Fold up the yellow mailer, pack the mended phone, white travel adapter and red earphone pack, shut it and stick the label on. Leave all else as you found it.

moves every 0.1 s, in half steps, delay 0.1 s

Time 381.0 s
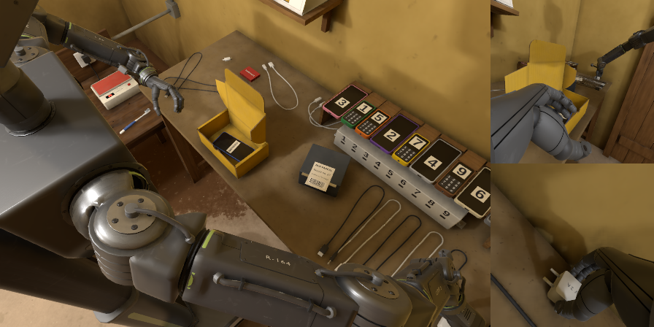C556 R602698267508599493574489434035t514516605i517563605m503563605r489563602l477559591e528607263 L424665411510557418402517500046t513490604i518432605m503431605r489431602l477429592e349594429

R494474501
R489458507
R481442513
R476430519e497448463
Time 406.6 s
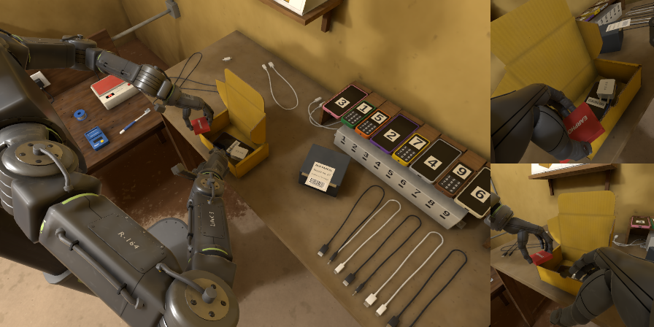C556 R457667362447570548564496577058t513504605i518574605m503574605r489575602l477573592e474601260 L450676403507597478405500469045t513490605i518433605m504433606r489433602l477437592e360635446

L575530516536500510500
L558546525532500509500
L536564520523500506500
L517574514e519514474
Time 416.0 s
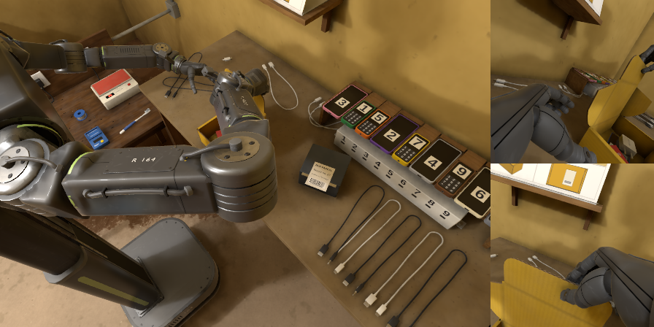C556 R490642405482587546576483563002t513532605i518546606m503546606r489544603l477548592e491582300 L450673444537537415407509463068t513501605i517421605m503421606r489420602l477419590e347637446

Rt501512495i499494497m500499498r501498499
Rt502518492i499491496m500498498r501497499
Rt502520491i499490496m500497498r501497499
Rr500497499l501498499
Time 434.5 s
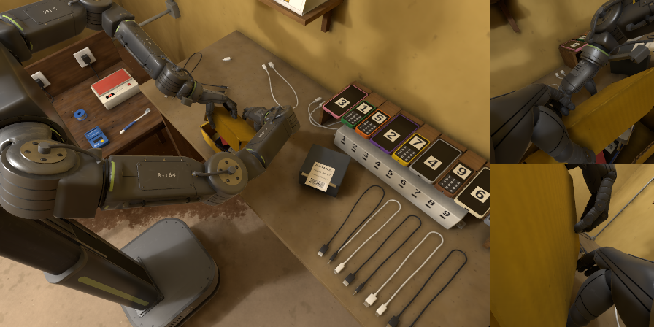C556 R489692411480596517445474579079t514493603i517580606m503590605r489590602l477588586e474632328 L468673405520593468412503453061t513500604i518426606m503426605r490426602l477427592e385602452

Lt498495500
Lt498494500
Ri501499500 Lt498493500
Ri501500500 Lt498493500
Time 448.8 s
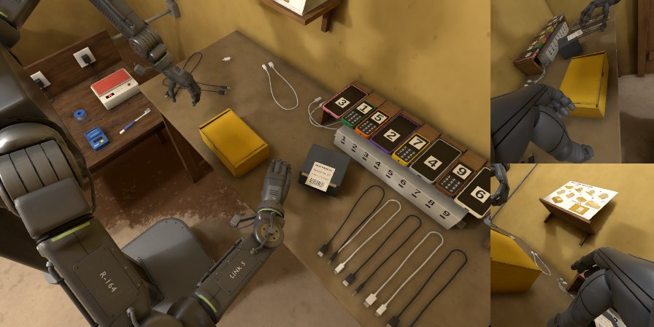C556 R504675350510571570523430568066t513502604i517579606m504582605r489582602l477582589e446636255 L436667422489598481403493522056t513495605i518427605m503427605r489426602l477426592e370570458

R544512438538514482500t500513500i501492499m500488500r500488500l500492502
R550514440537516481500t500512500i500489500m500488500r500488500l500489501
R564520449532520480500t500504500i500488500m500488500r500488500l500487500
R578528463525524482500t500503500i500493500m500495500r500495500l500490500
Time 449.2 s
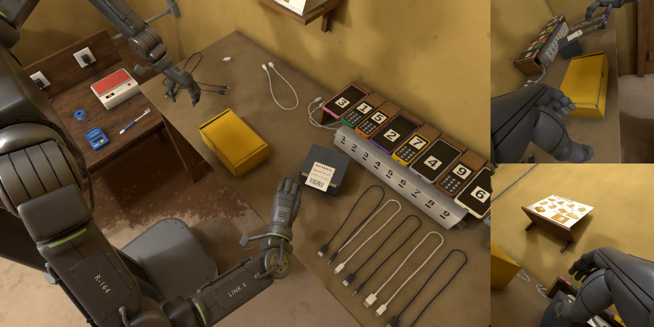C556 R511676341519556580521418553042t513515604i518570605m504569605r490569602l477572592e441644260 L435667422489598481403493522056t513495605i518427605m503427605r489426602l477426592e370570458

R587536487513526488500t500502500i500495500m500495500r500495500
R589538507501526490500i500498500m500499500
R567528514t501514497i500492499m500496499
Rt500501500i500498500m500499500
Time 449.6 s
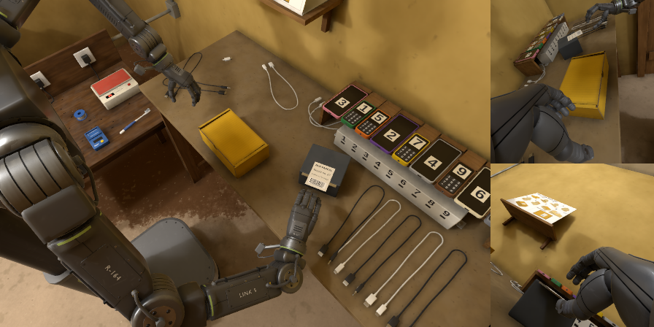C556 R525681338534546582520411541031t513518604i518561605m504562605r490561602l477562592e444650272 L436667422489598482403493522056t513495605i518427605m503427605r489426602l477426592e370570458

Rt501512497i500492498m500495499
Rt499494501i500502500m500500501
hold
hold
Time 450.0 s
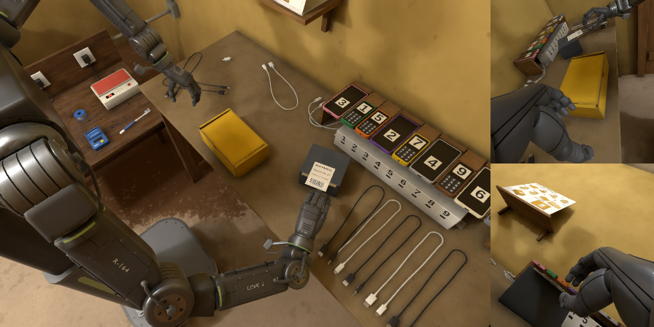C556 R530683339538547580520412542020t513525603i518557604m504559605r490560602l477562592e447651276 L436667422489598481403493522056t513495605i518427605m503427605r489426602l477426592e370570458

R500498500500502500500
hold
R500498506
R505498519500502500500
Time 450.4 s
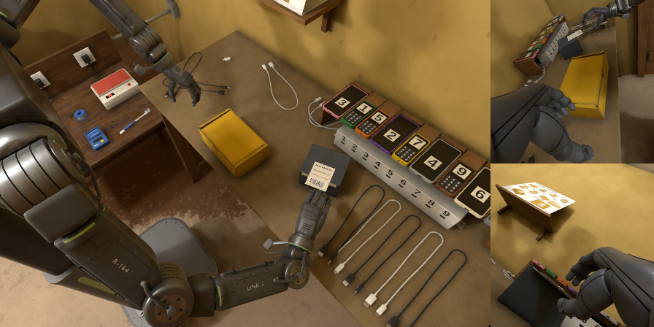C556 R530683339539547580521412542028t512520604i518559605m504560606r490560602l477562592e447651276 L436667422489598481403493522056t513495605i518427605m503427605r489426602l477426592e370570458

R508498531500504500500
R513498537
R515498541500504500500
R515498541500504500500
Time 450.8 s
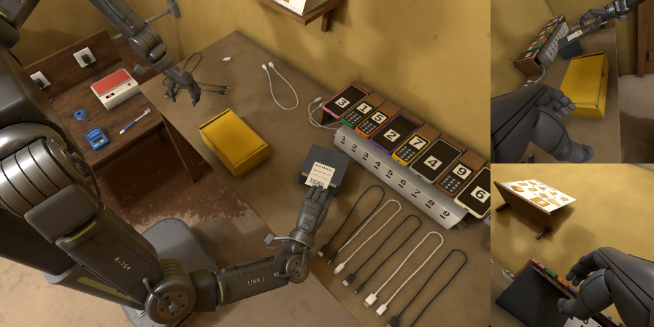C556 R531683343540547579521412542028t512519604i518559605m504560606r490560602l477562592e448651278 L436667422489598481403493522056t513495605i518427605m503427605r489426602l477426592e370570458

R512498536
hold
hold
hold
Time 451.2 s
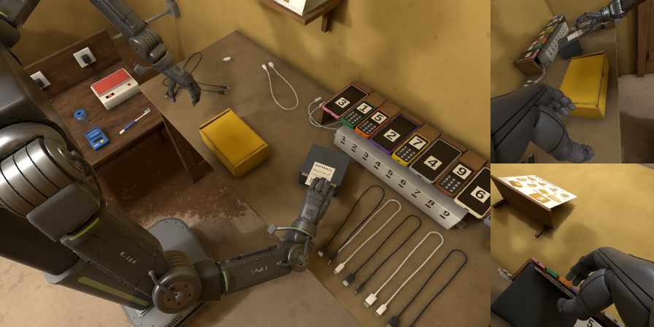C556 R534683348541547578522412541028t512519604i518559605m504560606r490560602l477562592e450652282 L436667422489598481403493522056t513495605i518427605m503427605r489426602l477426592e370570458

hold
Rt500502501i500499501m500496500r500497500l500497500
Rt500504501i500496501m500494500r500495500l500495500
Rt501505500i500495500r500495500l500495500
Rt500506500i500493500m500494500r500495500l500495500
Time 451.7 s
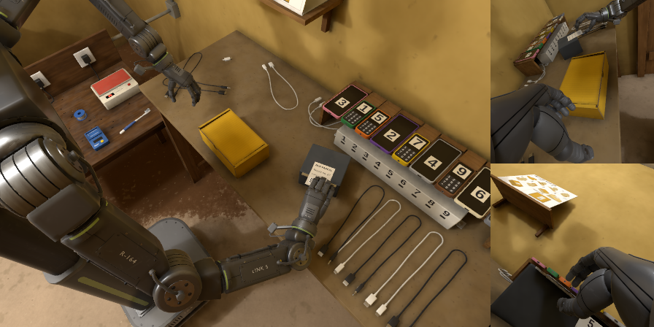C556 R534683349541547578522412541024t512521605i518558606m504557606r490558602l477559592e450652283 L436667422489598481403493522056t513495605i518427605m503427605r489426602l477426592e370570458

Rt500506500i500493500m500494500r500495500l500495500
Ri500494500m500494500r500495500l500495500
Rt500505500i500493500m500494500r500495500l500495500
Rt500506500i500493500m500494500r500495500l500495500
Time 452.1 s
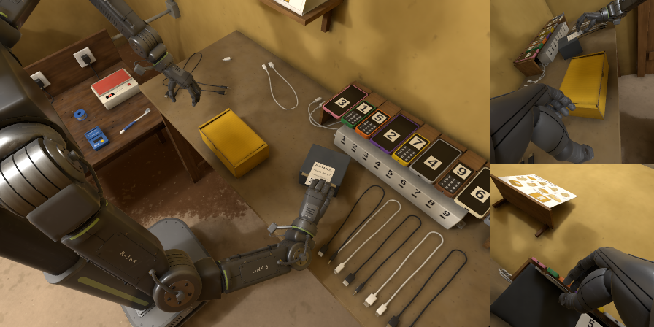C556 R534683349541547578522412541009t512528605i518549606m504549606r490551602l477552592e450652283 L436667422489598481403493522056t513495605i518427605m503427605r489426602l477426592e370570458

Rt500506499i500493499m500494499r500495500l500495500
Rt500506499i500495499r500494500l500495500
Rt500504499m500498499r500492500l500492500
Rt501505498i499495498r500493500l500493500
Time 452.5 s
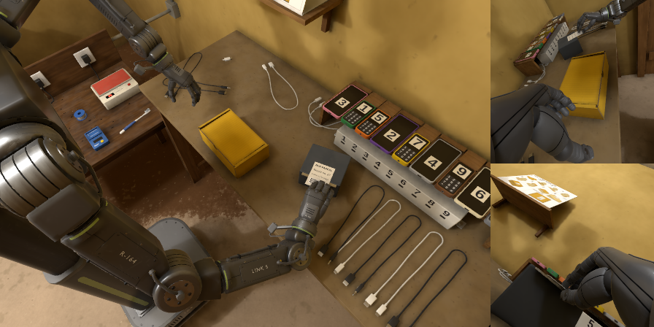C556 R534683349541547578522412541000t512532605i518545606m503545606r489544603l477546592e450652283 L435667422489598481403493522056t513495605i518427605m503427605r489426602l477426592e370570458

Rm500497498r500496499
hold
R498498499i500497499m500498499
R493494489
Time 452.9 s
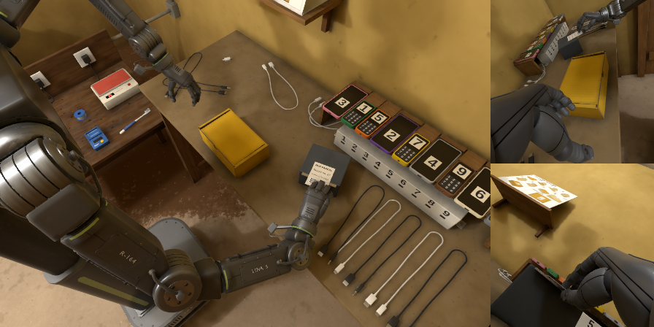C556 R534683349541547578522412541000t512531604i517544606m503544605r489542603l477540592e450652283 L435667422489598481403493522056t513495605i518427605m503427605r489426602l477426592e370570458

R487488478
R480476465e473500464
R472464453e466496450
R468448445
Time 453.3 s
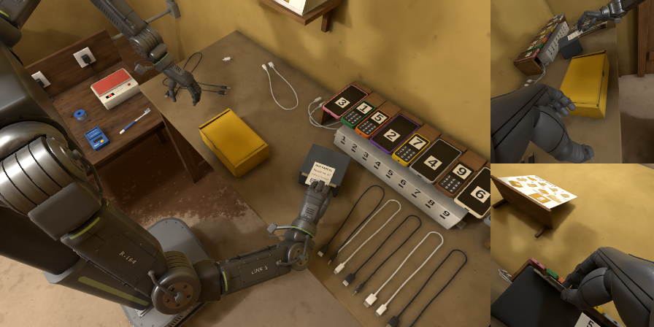C556 R533681346541547578522412542000t513533604i518543606m503544605r489540602l477540592e447652278 L436667423489598481403493522056t513495605i518427605m503427605r489426602l477426592e370570458

R470440446t500503499
R471428450
R473422454
R479436466500500500500
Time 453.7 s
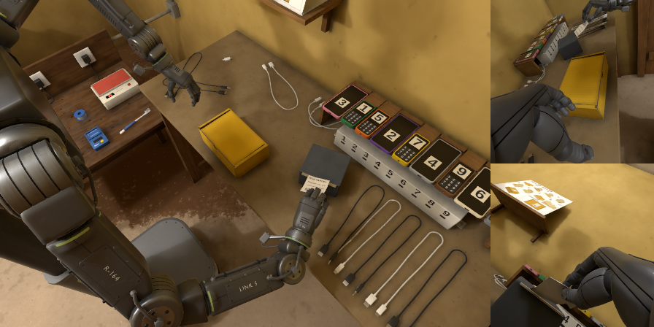C556 R528672337541547578522412542000t513534604i518543606m503543605r489539602l477540592e441648266 L435667422489598481403493522056t513495605i518427605m503427605r489426602l477426592e370570458

hold
hold
hold
hold
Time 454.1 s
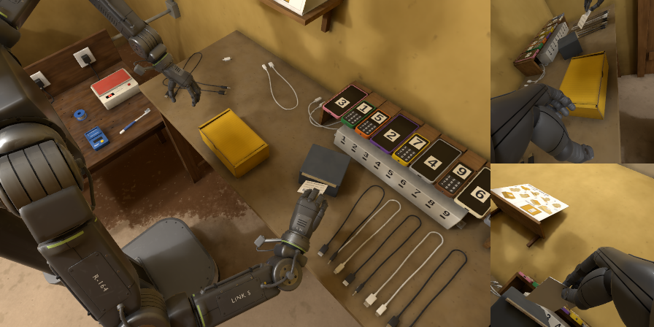C556 R526666334541547578522412542000t513534604i518543606m503543605r489539602l477540592e439646262 L435667422489598481403493522056t513495605i518427605m503427605r489426602l477426592e370570458

hold
hold
hold
Re508492494
R497498500e520474480
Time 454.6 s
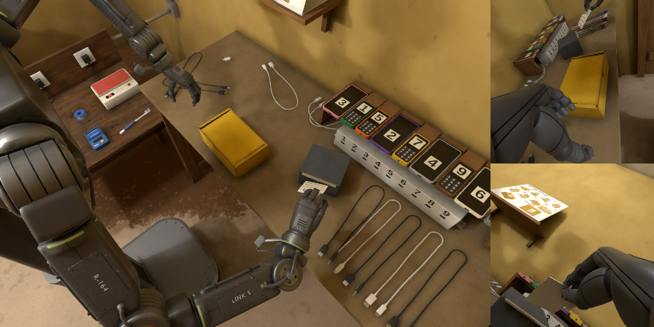C556 R526666334541547578522412542000t513534604i518543606m503543605r489539602l477540592e439646262 L436667422489598481403493522056t513495605i518427605m503427605r489426602l477426592e370570458

Re531458469
Re541446464
Re545442465
Re549440470
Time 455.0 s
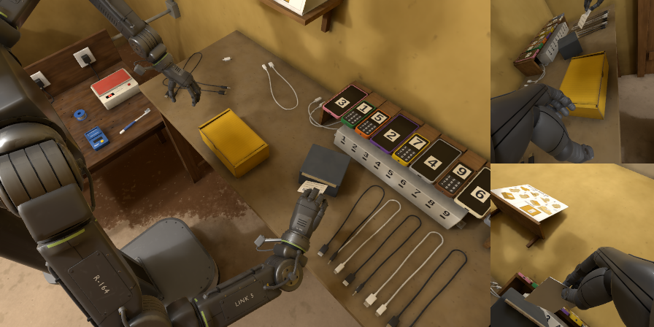C556 R526665334541547578522412541000t513534604i518543606m503543605r489539602l477540592e445639257 L436667422489598481403493522056t513495605i518427605m503427605r489426602l477426592e370570458

Re550438474
Re552436481
Rt500502500m500498499e556432487
Re555434494
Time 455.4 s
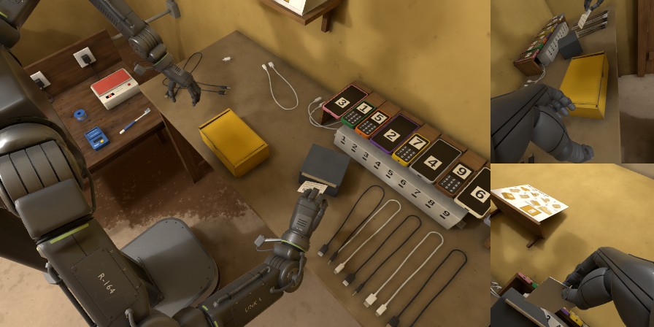C556 R526665334541547578522412541000t513534604i518543606m503543605r489539602l477540592e452629253 L436667422489598481403493522056t513495605i518427605m503427605r489426602l477426592e370570458

R498498499e555436499
R496498499e551442504 L498500499t500499500i500502500m501502500r500502500l500500499
R468498513500506500500e529454496 L512504495504510501500t500495500i500505500m501505500r500505500l500503500e522504492
R430496533500512500500e502472486 L532508490510522501500i500505500m500505500r500505500l500503500e532522493
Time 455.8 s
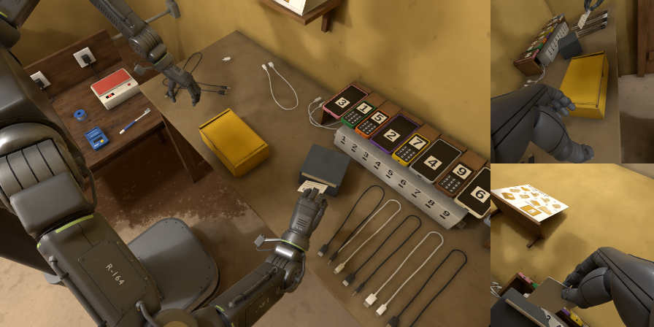C556 R526665335541547578522412541000t513533604i518543606m503543605r489539602l477540592e460620253 L436667422489598482403493522054t513494605i518428605m503428605r490427602l477427592e371570458

R397496552500516500500 L550510484514532499500t500495500i500505500m500505500r500505500l499501499e534544497
R380494561499518502500 L558512481517538499500t500498500i500501500m500501500l499500499e535564498
R374492566500518500500 L559512482517540499500t500487499i500507500m500503500l499499498e534570497
R372492568498518499500 L561512483517540499500t500499500i500501500m499500500l499496498e539566491
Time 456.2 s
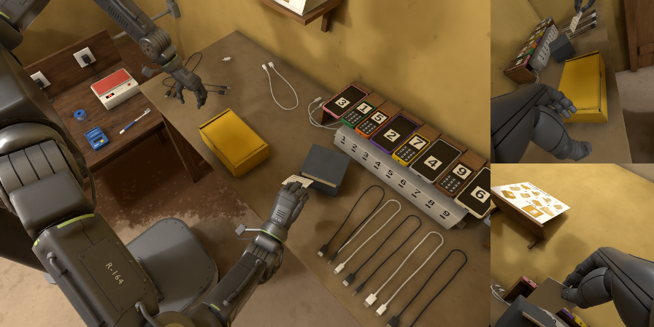C556 R514665341547547575525412540000t513533604i518543606m503543605r489539602l477540592e457619251 L442669421487599490407491535044t513490605i518432605m503433605r490433602l478432594e375575457

R377494572498518499500 L562512482517540499500t500501500m500501500l500502499e549556482
R384494575498520499500 L562512482517540499500l500500499e556546474
R394496583500520500500 L564512480517540499500e559544471
R403498591501520498500 L564512480517538499500e561538465
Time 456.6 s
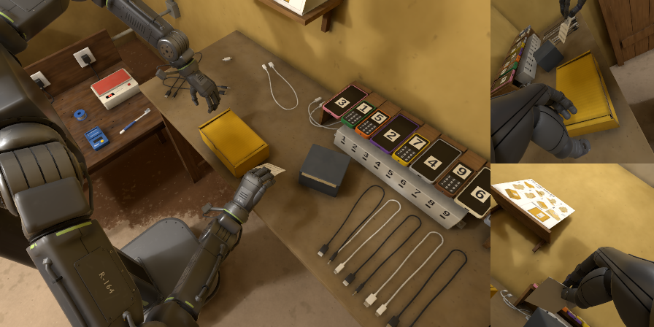C556 R495665352555548569529412537000t513533604i518543606m503543605r489539602l477540592e446630250 L452671418486599502416487553041t513487605i518434605m503434605r490433602l477433592e382584455

R416500600501518498500 L547508485511530499500e549528470
R427504606501518498500 Le528514482
R437504612500518500500 L511500496504508498500
R445506616500518500500
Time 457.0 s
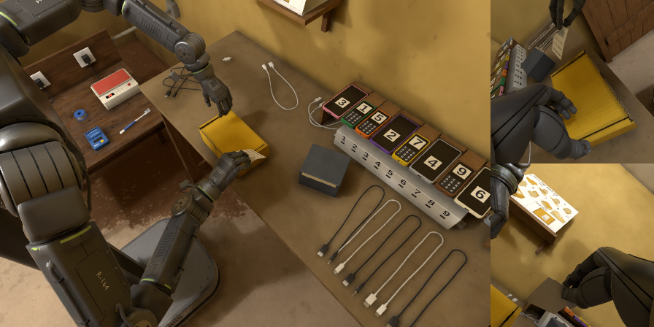C556 R482665366562547563533412533000t513533604i518543606m503543605r489539602l477540592e430647260 L461672416487599511427483566042t513488605i518434605m503434605r490433602l477432592e390589450

R449508617500518500500
R453508615500516500500
R465506588500512500500
R478502554
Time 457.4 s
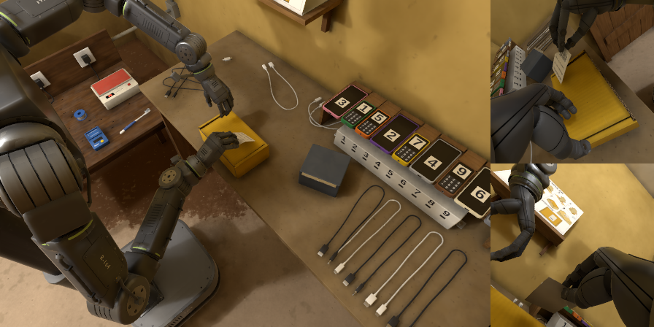C556 R474667386569547555537412529000t513533604i518543606m503543605r489539602l477540592e417661283 L461672416488598512427482567042t513488605i518434605m503434605r490433602l477432592e391588450

hold
hold
hold
Rt499503499i500497499m500498499
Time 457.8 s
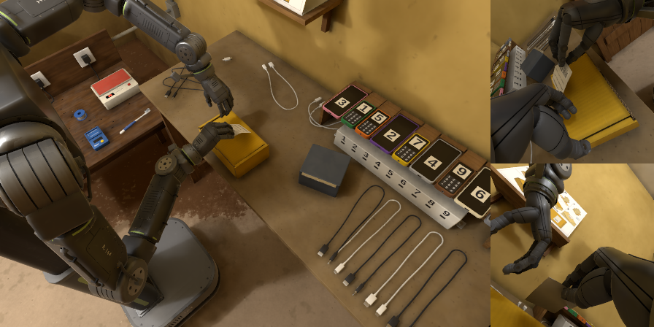C556 R472667391570547554537412529000t513533604i518543606m503543605r489539602l477540592e416662286 L461672416488598512427483567042t513488605i518434605m503434605r490433602l477432592e391588450

hold
hold
hold
R500500497 L500500500
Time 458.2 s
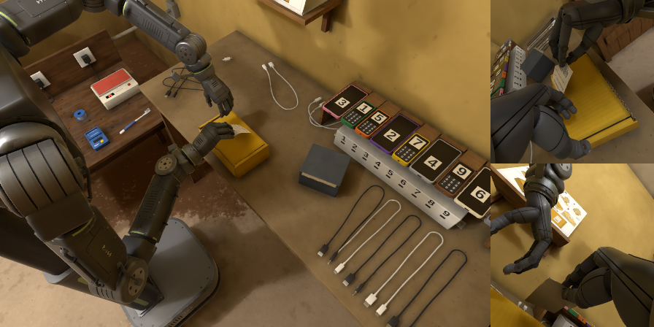C556 R472667391570547554537412529000t512533604i518543606m503543605r489539602l477540592e416662286 L461672416488598512427483566042t513488605i518434605m503434605r490433602l477432592e391588450

hold
R501500498
L498498499
hold
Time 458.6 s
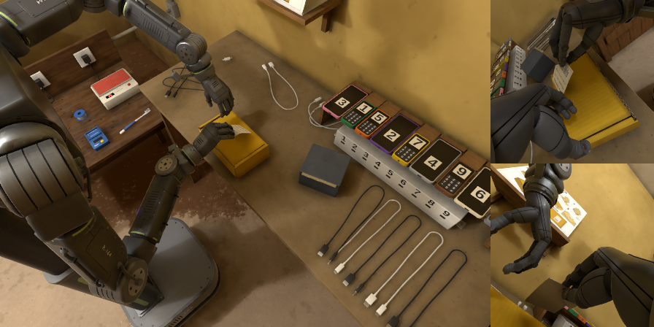C556 R472668390570547554537412529000t512533604i518543606m503543605r489539602l477540592e416662286 L461673416488598512427483566042t513488605i518434605m503434605r490433602l477432592e391589450

hold
hold
R496510499
R493520499
R490528497
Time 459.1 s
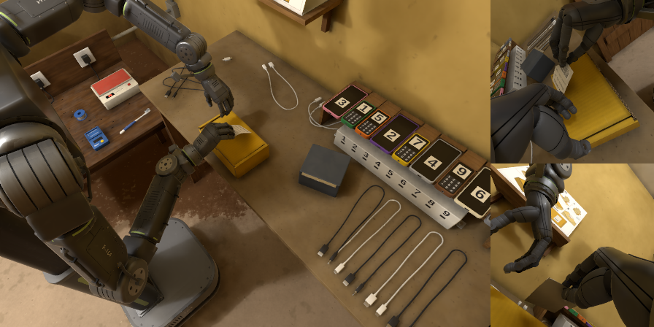C556 R472668390570547554537412529000t512533604i518543606m503543605r489539602l477540592e416662286 L461672416488598512427483566042t513488605i518434605m503434605r490433602l477432592e391589450

R490530494
R489532491499500502500
R491532489497500503500 L501500496
R492532488496500505500 L515502479
